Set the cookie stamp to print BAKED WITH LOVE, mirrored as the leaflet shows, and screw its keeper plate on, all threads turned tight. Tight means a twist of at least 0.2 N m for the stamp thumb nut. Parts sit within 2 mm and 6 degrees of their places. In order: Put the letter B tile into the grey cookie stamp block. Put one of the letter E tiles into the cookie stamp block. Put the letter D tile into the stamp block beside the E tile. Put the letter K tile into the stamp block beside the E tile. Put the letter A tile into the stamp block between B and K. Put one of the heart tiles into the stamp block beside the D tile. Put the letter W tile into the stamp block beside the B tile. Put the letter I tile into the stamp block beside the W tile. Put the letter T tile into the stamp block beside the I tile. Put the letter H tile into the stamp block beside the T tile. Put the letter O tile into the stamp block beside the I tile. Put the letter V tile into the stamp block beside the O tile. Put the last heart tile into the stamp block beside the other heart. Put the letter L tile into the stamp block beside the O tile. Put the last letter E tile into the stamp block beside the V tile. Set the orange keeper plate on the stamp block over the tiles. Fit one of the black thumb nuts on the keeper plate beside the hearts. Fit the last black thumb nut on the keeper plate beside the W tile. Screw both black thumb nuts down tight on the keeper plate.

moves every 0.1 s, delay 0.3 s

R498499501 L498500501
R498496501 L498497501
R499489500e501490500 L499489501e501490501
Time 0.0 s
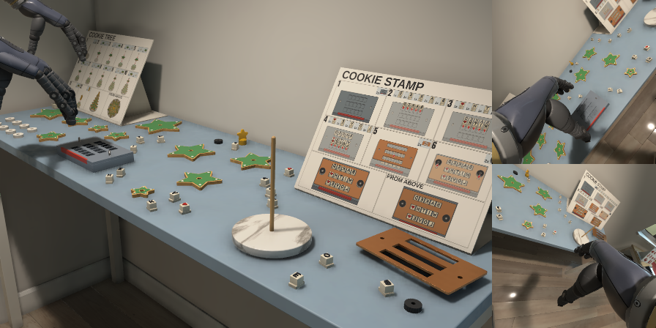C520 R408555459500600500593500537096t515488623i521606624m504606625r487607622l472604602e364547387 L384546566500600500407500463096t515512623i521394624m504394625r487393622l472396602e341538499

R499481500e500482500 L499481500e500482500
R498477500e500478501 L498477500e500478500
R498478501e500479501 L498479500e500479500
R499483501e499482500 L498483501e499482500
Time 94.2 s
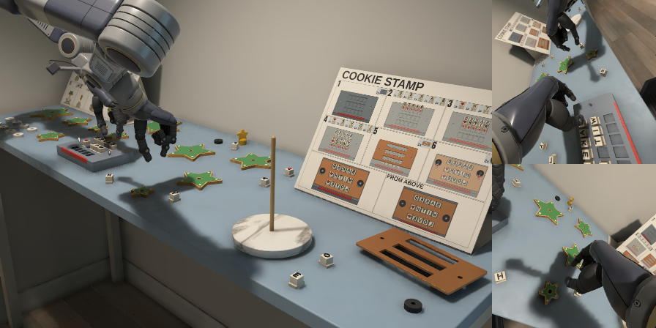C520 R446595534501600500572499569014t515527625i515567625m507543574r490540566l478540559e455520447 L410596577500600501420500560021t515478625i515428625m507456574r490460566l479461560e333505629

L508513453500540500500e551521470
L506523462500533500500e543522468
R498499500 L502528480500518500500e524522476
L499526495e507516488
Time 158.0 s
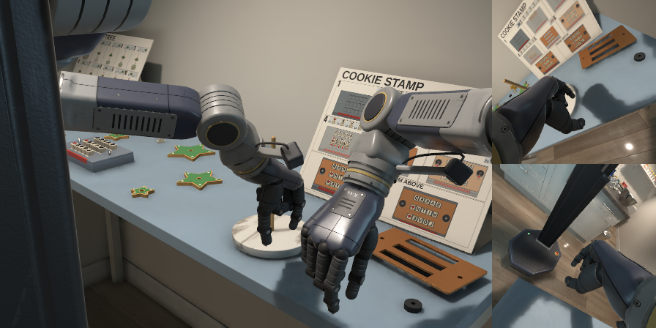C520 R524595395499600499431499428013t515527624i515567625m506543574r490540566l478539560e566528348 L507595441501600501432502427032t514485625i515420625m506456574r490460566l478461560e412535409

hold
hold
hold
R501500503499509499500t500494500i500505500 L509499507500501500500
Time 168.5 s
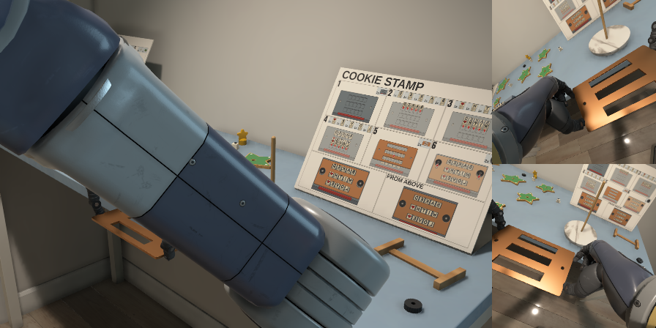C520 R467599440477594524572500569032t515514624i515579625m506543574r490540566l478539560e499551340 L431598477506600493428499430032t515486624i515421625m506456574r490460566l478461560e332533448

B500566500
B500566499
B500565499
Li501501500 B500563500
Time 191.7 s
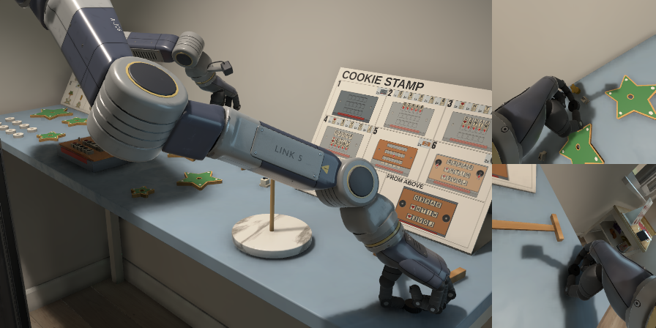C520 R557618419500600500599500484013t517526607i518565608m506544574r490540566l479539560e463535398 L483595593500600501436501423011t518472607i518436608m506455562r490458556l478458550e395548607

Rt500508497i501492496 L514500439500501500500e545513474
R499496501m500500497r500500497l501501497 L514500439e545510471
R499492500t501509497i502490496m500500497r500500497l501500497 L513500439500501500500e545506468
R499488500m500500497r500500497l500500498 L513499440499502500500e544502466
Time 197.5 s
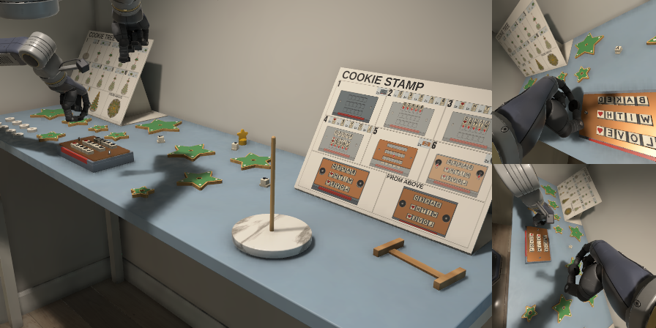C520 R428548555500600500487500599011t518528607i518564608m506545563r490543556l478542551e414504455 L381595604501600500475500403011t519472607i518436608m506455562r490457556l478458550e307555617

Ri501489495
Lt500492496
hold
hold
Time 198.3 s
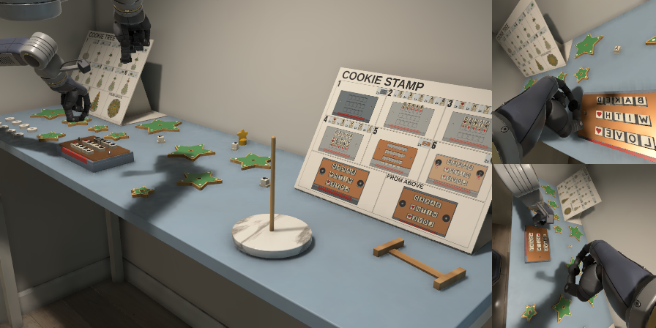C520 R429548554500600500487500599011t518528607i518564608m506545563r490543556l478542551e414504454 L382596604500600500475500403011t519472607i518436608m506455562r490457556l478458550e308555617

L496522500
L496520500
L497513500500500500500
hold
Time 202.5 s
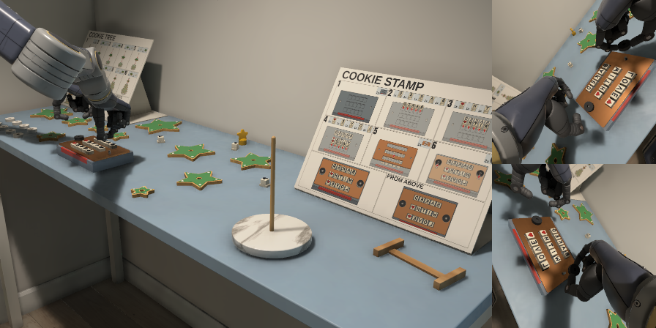C520 R409601574500600500523500597011t518528607i518564608m506545563r490543556l478542551e413536472 L377596607500600500409500459021t517478607i517428608m506456573r490460564l479461558e286539638

L481500519500466501500e504517485
L484501515500472501500e505513488
L488501511501479500500e505508492
L493500505501489500500e503504496
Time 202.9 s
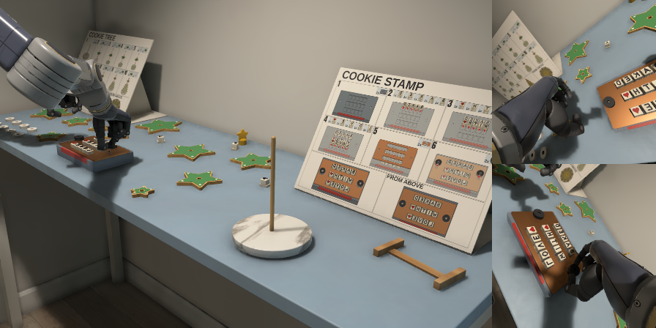C520 R409605574500600500524500597011t518528607i518564608m506545563r490543556l478542551e411539472 L369595616500600500444500417021t517478607i517428608m506457574r490460566l479461559e283548632

hold
hold
hold
L499500500
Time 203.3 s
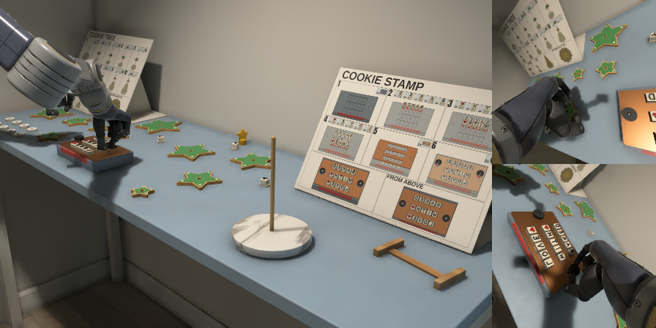C520 R409605574500600500524500597011t518528607i518564608m506545563r490543556l478542551e411539472 L364595622500600500473500404021t517478607i517428608m506457574r490460566l479461560e284552628

hold
R500500499
hold
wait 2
R499503500 Lt500501500i500499500
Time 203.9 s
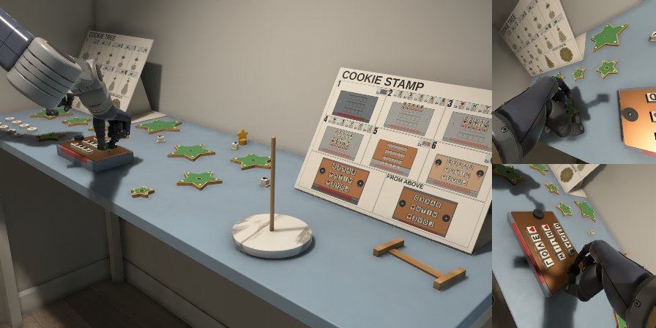C520 R409606574500600500524500597011t518528607i518564608m506545563r490543556l478542551e411539472 L364595622500600500472500404021t517478607i517428608m506457574r490460566l479461560e284552628

R498505500
R498505500
R499504500500501500500
R499504499500504500500
R499503499500508500500
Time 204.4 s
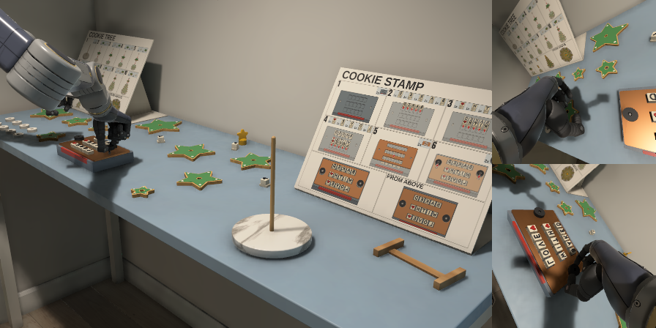C520 R409607574500600500524500597011t518528607i518564608m506545563r490543556l478542551e410540472 L364595622500600500472500404022t517479607i517427608m506457574r490460566l479461560e284552628

R499502499500516500500
R499502499500525500500
R499501499500532500500e462537509
R499500499500535500500
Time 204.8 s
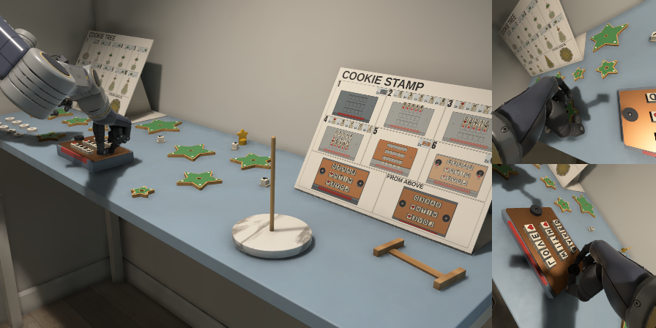C520 R409609574500600500537500593011t518528607i518564608m506545563r490543556l478542551e405546472 L364595622500600500472500404022t517479607i517427608m506457574r490460566l479461560e284552628

R499500499499538500500
R499500499499539500500
R499500500500537499500e466523533
R498500499500533499500
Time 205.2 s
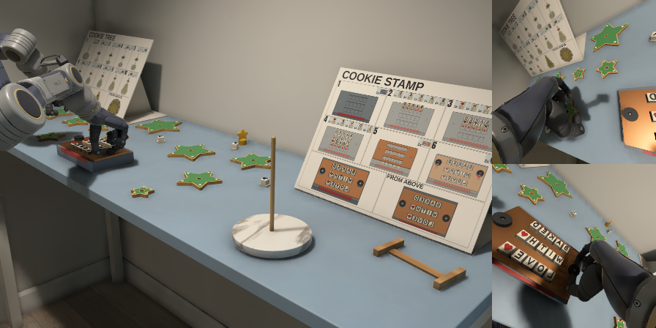C520 R409609574499600500578500563011t517528607i518564608m506545563r490543556l478542551e387562478 L364595621500600500472500404022t517479607i517427608m506457574r490460566l479461560e284552628

R498500499500521500500
hold
hold
hold
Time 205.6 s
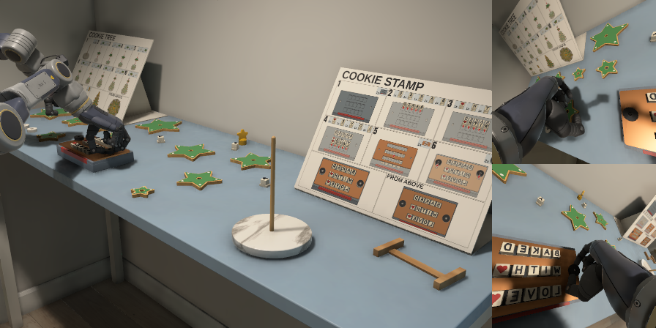C520 R409609574500600500598500522011t517528607i518564608m506545563r490543556l478542551e376569489 L364595622500600500472500404022t517479607i517427608m506457574r490460566l479461560e285552628

Rt501505498i502491495
Rt501506498
Rt501507497i502490494 L500499499
Rt501508497i502489494
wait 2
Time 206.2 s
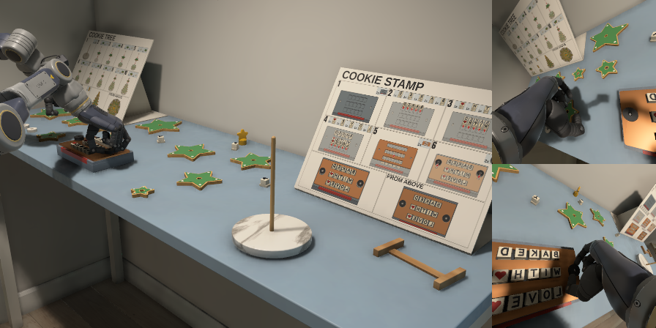C520 R409609574500600500598500521012t517528607i518564608m506545563r490543556l478542551e376569490 L364595622500600500472500404022t517479607i517427608m506457574r490460566l479461560e284552628

Rt500504498i501494497
Rt500500499i500499500
Rt500498500i500501500 L499500499
Rt500497500i500503500
Rt500496500i500504499
Rt499495500i499506500m500499503r500499502l500499501
Rt499497500m500500506r500497503l501497503
Rt500499500m500500506r500498506l500498504
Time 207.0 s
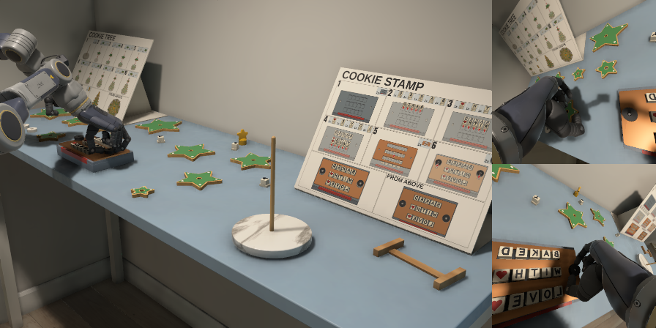C520 R408609574500600500598500521015t517526607i518566608m506545563r490543556l478542551e376569490 L364595621500600500472500404022t517479607i517427608m506457574r490460566l479461560e285552628

Rm500500506r500499504l501498504
R500498499m500499505l501500505
R500494499m500499504r500500502
R499488499r500500502
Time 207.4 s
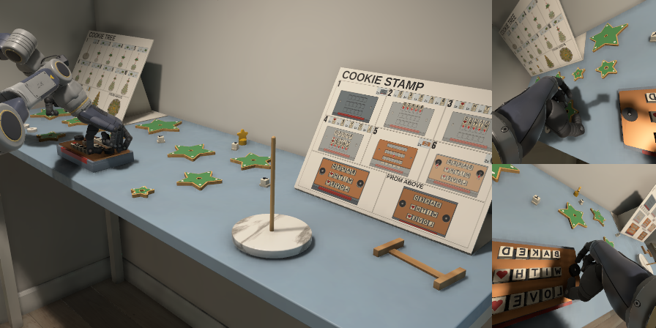C520 R408609574500600500598500521021t516522607i517572608m506544568r490540559l478540553e376569490 L364595621500600500472500404022t517479607i517427608m506457574r490460566l479461560e285552628

R499482499r500500502l500500502
R499477499m500500501r500500502
R500480499r500500502
R499489499r500500502
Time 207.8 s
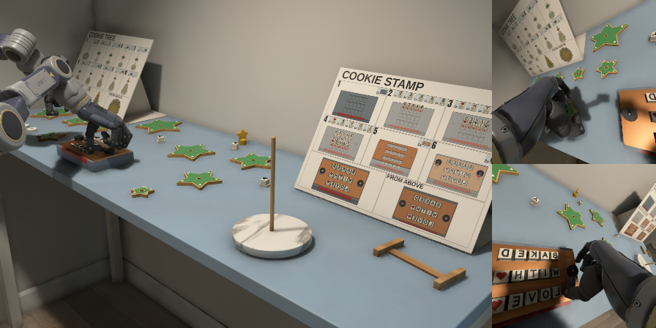C520 R408606574500600500598500521021t517522607i517572608m506543574r490541563l479539558e377569490 L364595621500600500472500404022t517479607i517427608m506457574r490460566l479461560e285552628

hold
hold
hold
hold
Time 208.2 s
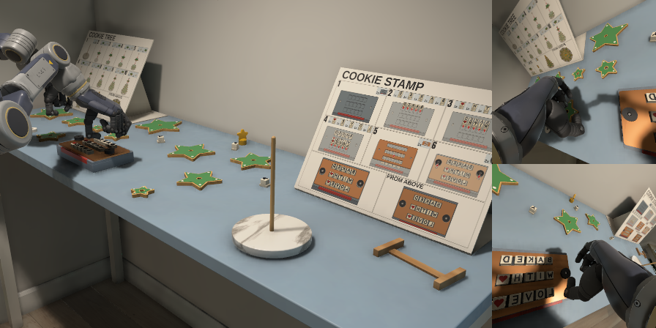C520 R408599574500600500598500521021t517522607i517572608m506543574r490540566l479539559e379568492 L364595621500600500472500404022t517479607i517427608m506457574r490460566l479461560e285552628

R500500499
hold
R500500499
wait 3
Lt500502504i499496506m500500505
Lt501510513i501486514m499495523
Lt501522517i503475516m499471544
Lt501528511i506474509m500448543
Lt500522503i506484501m501446525
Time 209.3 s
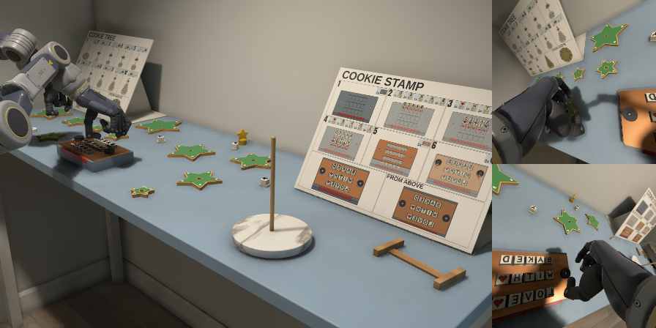C520 R409599574500600500598500521021t517522607i517572608m506543574r490540566l479539559e379568491 L364595621500600500472500404023t517480608i517426610m506457575r490460566l479461560e285552628

Lt497511499m501467506
Lt497504499m501484500
Li501499500
hold
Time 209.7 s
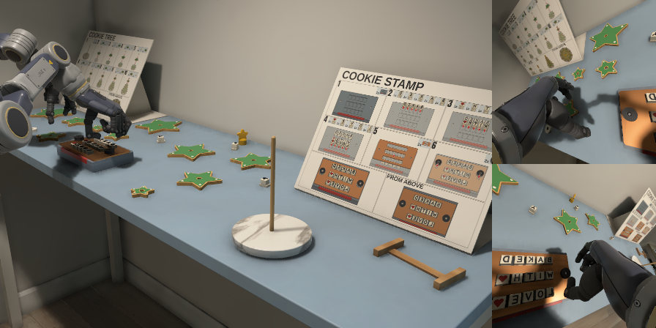C520 R409599574500600500598500521021t517522607i517572608m506543574r490540566l479539559e379568491 L364595621500600500472500404095t518510624i522395624m506403626r490460566l479461560e285552628

Lt500501500
hold
hold
Rt501498504i500503506m500500504
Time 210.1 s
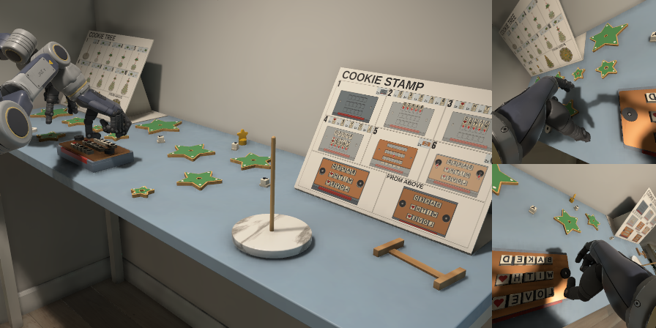C520 R409599574500600500598500521021t517522607i517572608m506543574r490540566l479539559e379568491 L364595621500600500472500404096t515512623i524394624m506394625r490460566l479461560e285552628

Rt501490513i501514515m499505523
Rt502477517i503525516m498529544
Rt498470511i506525509m497554543
Rt498477503i506518501m500550525
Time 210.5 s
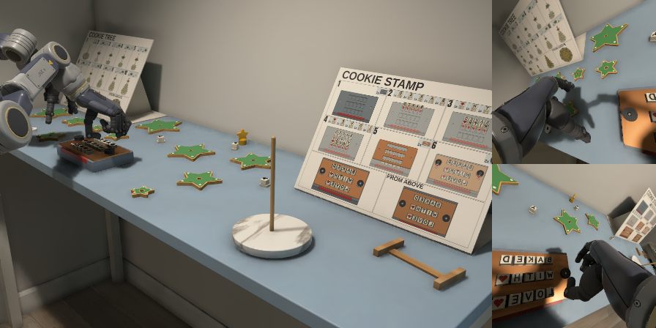C520 R409599574500600500598500521023t517521609i516574612m507543577r490540566l479539559e379568491 L364595621500600500472500404096t515513623i524394624m506394625r490460566l479461560e285552628

Rt497489499m503535506
Rt499496499i502503499m503516500
hold
R500499499500499500500t500505501i500493501m500495500 Lt500496501i500504501m500504500
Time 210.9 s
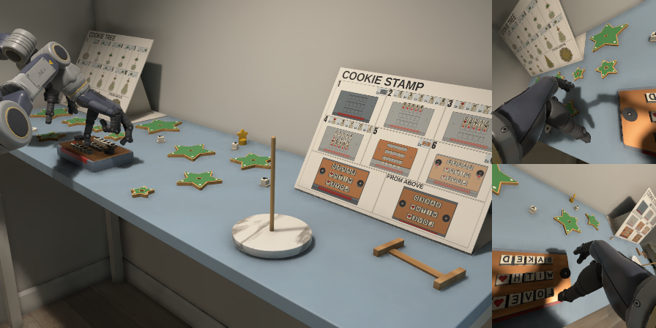C520 R409599574500600500598500521095t516490624i522604625m504595626r490540566l479539559e379568491 L364595621500600500472500404096t515513623i524394624m506394625r490460566l479461560e285552628

R500493499500494500500t500512501i500484501m500489500e507497497 Lt500488501i500512501m500512500
R499487499500487500500t500512501i500485501m500489500 L500499498t500489501i500513501m500512500
R499489499500476500500t500512500i500488500m500489500 L506499492t500487500i500511500m500512500
R499495499500466500500t500511500i500488500m500488500e514489471 L513500484t500488500i500511500m500512500
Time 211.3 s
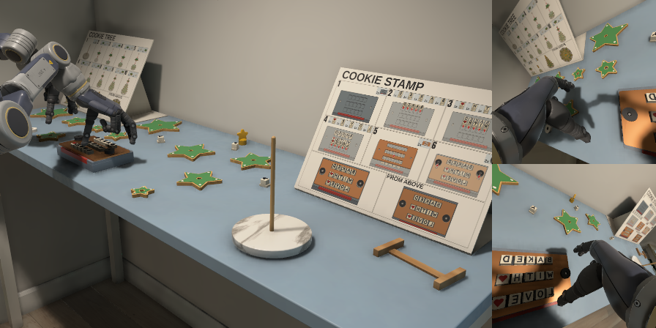C520 R409599574500600500597500523095t515491624i523601625m506602626r490540566l479539559e380568491 L364595621500600500472500404096t515510624i524397625m506396625r490460566l479461560e285552628

R500498499500460500500t500512500i500488500m500488500e526480466 L521500476t500487500i500511500m500512500
R500499498500458500500t500512500i500488500m500488500 L527500470t500487500i500511500m500512500
R500500499501457500500t500511500i500489500m500488500 L529503468t500489500i500511500m500512500
R499500499501457501500t500510500i500495500m500488500 L527507470t500490500i500512500m500512500e538499486
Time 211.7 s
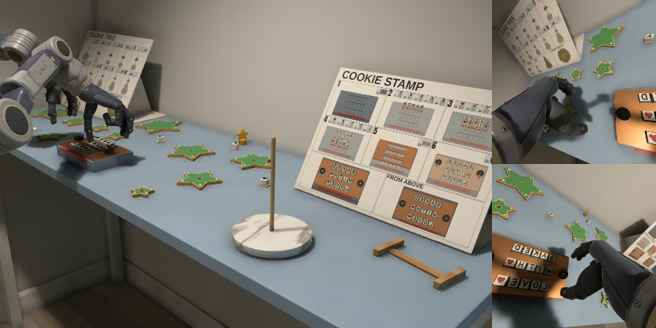C520 R408596574500600499580500560062t515507625i523582625m506586626r490540566l479539559e386563480 L368595617500600500472500404064t515493624i524414626m506413625r490460566l479461560e292553626

R499499499500457501500t500508500i500496500m500494500 L517513481500499500500t500492500i500506500m500505500
R498499500500457500500t500503500m500496500 L506517492t500498500i500505500m500504500
R499499501501457500500t500499500i500499500 L500512498t500497500m500502500
R499498502501457501500t500504499i500497499m500496499r500500499 Li500503499m500503499
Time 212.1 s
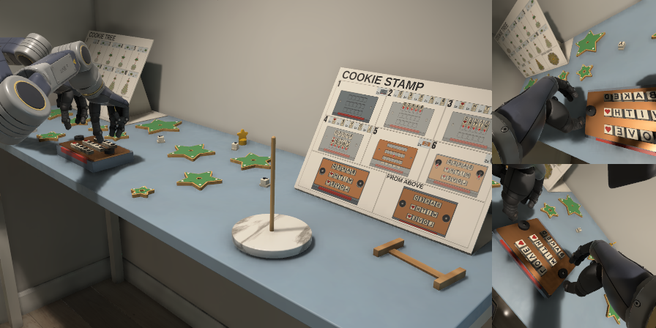C520 R409596573500600499528501596036t515521625i523571625m506571626r490540566l479539559e403547470 L380598604500600500472500404036t515479624i524428626m506428626r490460566l479461560e307553620

R500498502501457501500t500502500i500499500m500499500r500499500 Lt501492499i500505499m500505499r500500498l500499498
R499498502501457500500t500506499i500497500m500497499r500500499 Lt500499500i500499500m500501500r500500501l501500500
R499499501501456500500t499500500i500501500m500501500r500500501 Li500498500m500499500r500500501l500500501
R498499501500456500500t500499500i500501500 Lr500500501
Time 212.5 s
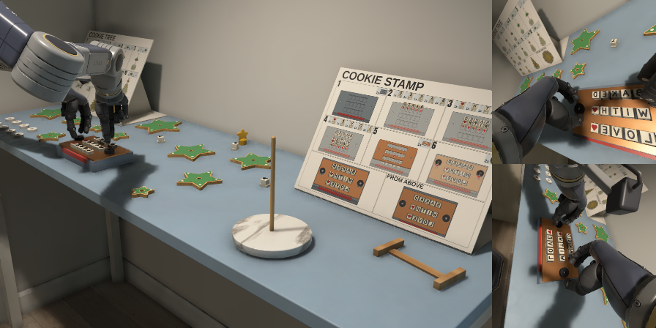C520 R409596573500600499472501596031t515523624i523569625m506569625r490540566l479539559e414535473 L381602603500600500473500404030t515476624i524432625m506431625r490460566l479461560e307554619

R498499501500457500500 Lm500499500
R499499500500457500500e510488545
R499500500500457500500
R499499500500457500500
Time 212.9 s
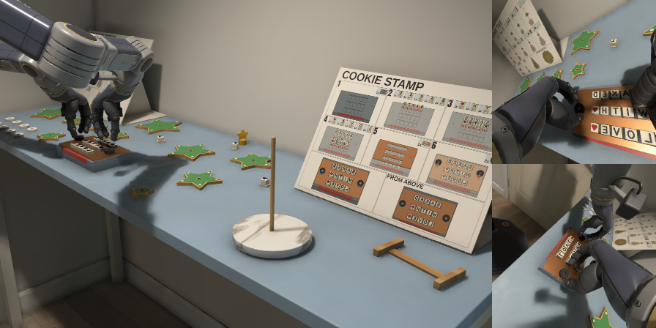C520 R409596574500600500419500559028t515526624i523568625m506568625r490540566l479539559e419533487 L381602603500600500473500404028t515475624i524431625m506432625r490460566l479461560e307554619

R498499500500457500500e500487546
R499500500500457499500
R499502500500459499500
R499505500500462500500e492492535
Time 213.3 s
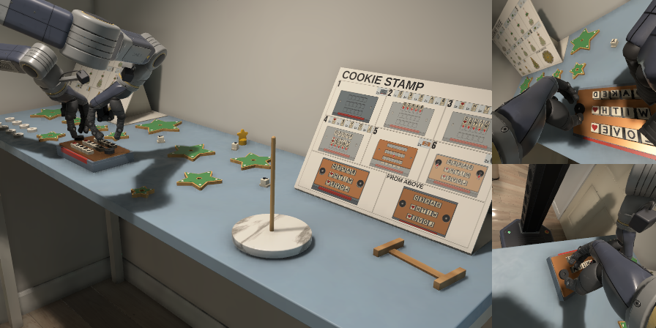C520 R409596574499600500400499498029t515525624i523569625m506568625r490540566l479539559e422528505 L381602603500600500473500404029t515475624i524431625m506431625r490460566l478461560e307554619

R499512500500474500500e492497526
R499518499500486499500e492505517
R499514498500494499500e495505509
hold
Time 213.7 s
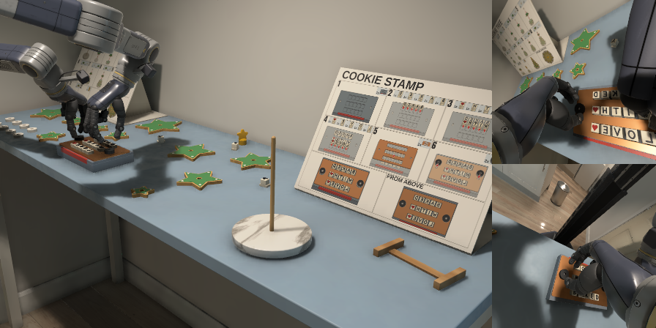C520 R409597574499600500420500441029t515525624i523569625m506569625r490540566l479539559e420524522 L381602603500600500473500404029t515475624i524431625m506431625r490460566l478461560e307554619

hold
hold
hold
R499500500 L499500500
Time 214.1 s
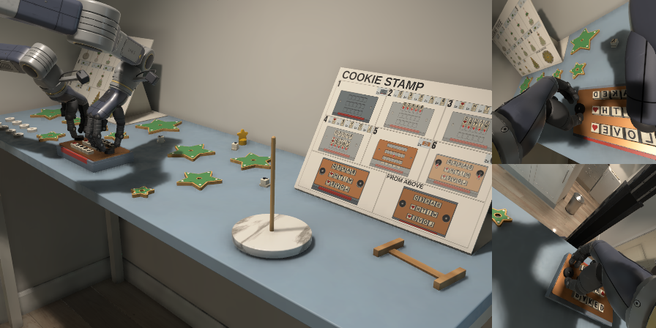C520 R409602574500600500428500431029t515525624i523569625m506569625r490540566l479539559e418525526 L381602603500600500473500404029t515475624i524431625m506431625r490460566l478461560e307554619

R498499500
R498499500
hold
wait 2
Le495508491
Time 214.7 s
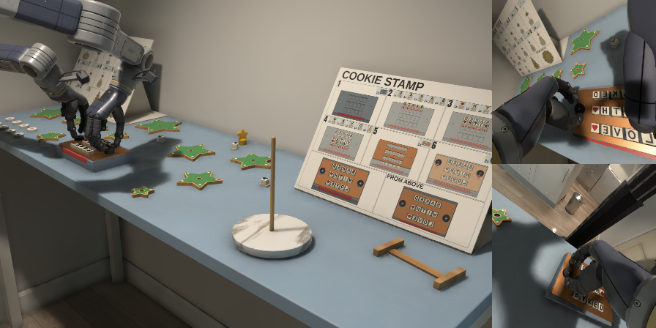C520 R408602574500600500428500431029t515525624i523569625m506569625r490540566l479539559e418525526 L381602603500600500473500404029t515475624i524431625m506431625r490460566l478461560e307554619

L499499499e490517481
Le489520476
Le490519475
Le491516475
Le492514475
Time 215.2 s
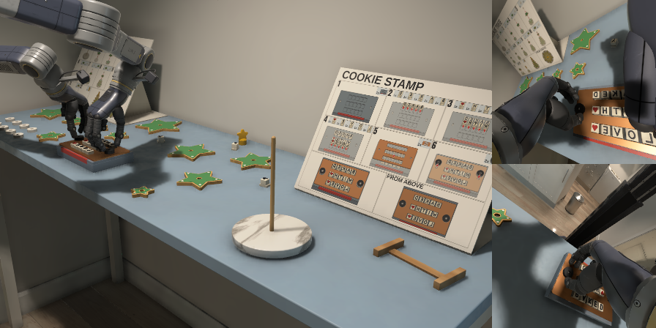C520 R408602574500600500428500431029t515525624i523569625m506569625r490540566l479539559e418524526 L381602603500600500473500404029t515475624i524431625m506431625r490460566l478461560e305558615

Le493512475
Le494510476
Le496507482
hold
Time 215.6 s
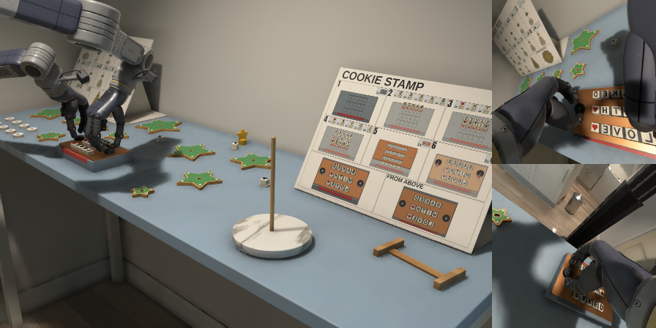C520 R408602574500600500428500431029t515525624i523569625m506569625r490540566l479539559e418525526 L381602603499600500473500404029t515475624i524431625m506431625r490460566l478461560e300566601

hold
hold
R499503500t500504500i500496500m500495500 L500503501500501499500t500495500i500504500m500504500
R499506500 L500506500
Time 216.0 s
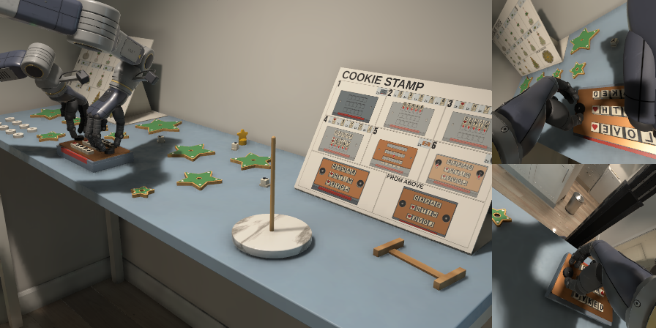C520 R408602574500600500428500431029t515525624i523569625m506569625r490540566l479539559e418525526 L381602603500600500473500404029t515475624i524431625m506431625r490460566l478461560e299568596

R499507500t500504500i500495500m500495500 L499507500t500495500m500504500
R499506500t500504500i500495500m500495500 L499506499t500498500i500504500m500504500
R499504500500500500500t499500500i500499500m500499500 Lt500501500m500504500
R500502500500502500500t500505499i500499499m500498499r500500499l500500499 L499503500500502500500i500504500m500499500
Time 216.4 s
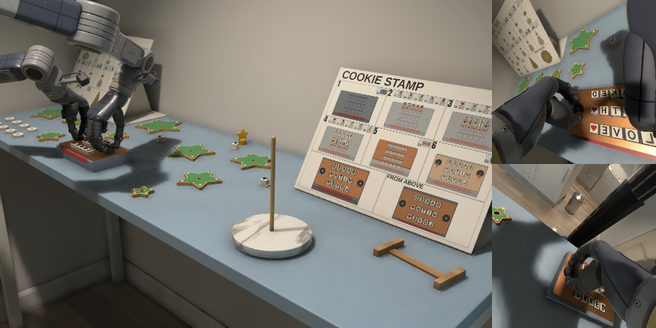C520 R408604574500600500428500431021t515528624i524565625m506564625r490540566l479539559e417526526 L381604603500600500472500404021t515471625i524435625m506435625r490460566l478461560e298569596

R500501500500510500500t501510497i499497498m500497498r500500497l500500497 L499502500500510500500i500504501m500499500
R499500500500520500500t502511497i499496499m500495498 L499501499500520500500t500497499i500499500m500501500
R499500499500532500500i499495499r500500497l501501497e506507477 L499501499500532500500t500493498i499501499m500504499r500500499l500500499
R499500499500541500500i499494499m499494498r500500497l501501498 L498501499500541500500t500488497i499503498m500506498r500500497l501500497
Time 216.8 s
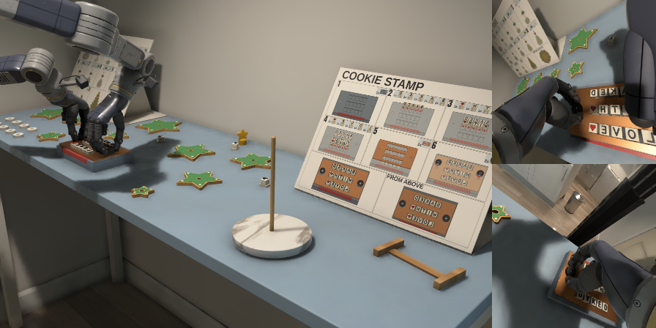C520 R408605574500600500424500435020t515529624i524564625m506564625r490540565l479539558e417527526 L381605603500600500466500406021t515473625i524438626m506435625r490460566l478461560e296569595

R499500499500544500500r500500497l501501498 L498500500500543500500t499487497i499505498
R499500499500543500500r500500497l500500498e503511458 L499500500500543499500m500505498r500500497l501499497
R499500500500543500500 L499499501500544499500t497489497m500506498r500500497l501500497
R499500500500544500500r500500497l500500498 L499499501500544499500r500500497l500500498
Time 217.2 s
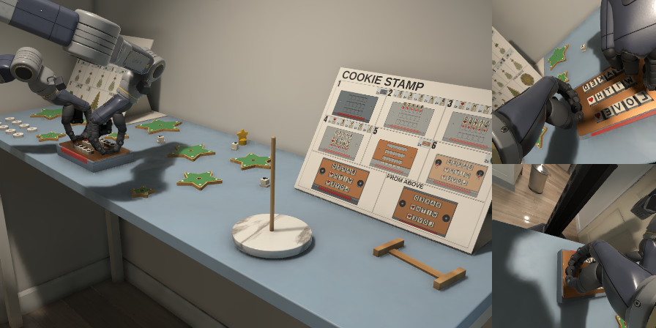C520 R408605574500600500401500486019t515529624i524563625m506563625r490540561l479540555e419531512 L381605603499600499422499438018t517471624i523438625m506437625r490460564l479461558e283572587

R499500500501546500500e492512452 L500500501500546499500r500500497l500500498e502494529
R499500500501548500500 L500500502500549499500
R499500500500549500500r499501499l500501499 L499500502500550499500r500499497l500499498
R499500500500548500500e487506462 L499500502500549499500
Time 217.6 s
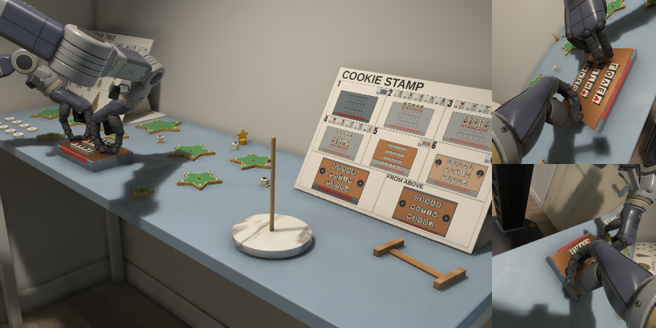C520 R408605574500600500414500550019t516529624i524563625m506562625r491540558l479540553e418536492 L381605603499600500400499499018t517471624i523439624m507437625r490460560l479461555e281572590

R499500500500545500500 L500500502499545500500
R499500500500541500500r500501499l500501499 L500499502499541500500t496488497i500503499r499499498l500499498
R499500500500539500500 L500499502500540499500
R498500500500539500500e466533490 L500499501500540499500
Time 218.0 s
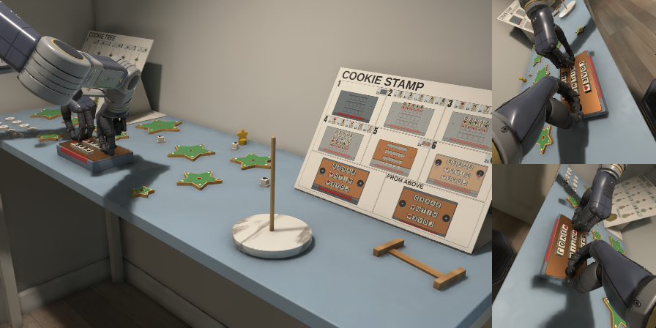C520 R408605574500600500467500595019t515529624i523563625m506562625r490541557l478541552e412539475 L380606603499600500424499565018t517471624i523439624m507438625r490459558l479460553e288564611

R498500500500540500500t501511497m501496499r500502499 L501499501500540500500t496489497i499504499r500498499
R499500500500542500500 L501499501500542500500
R499500500500543500500 L501499500500543500500
R499500500499543500500 L501499500500543500500
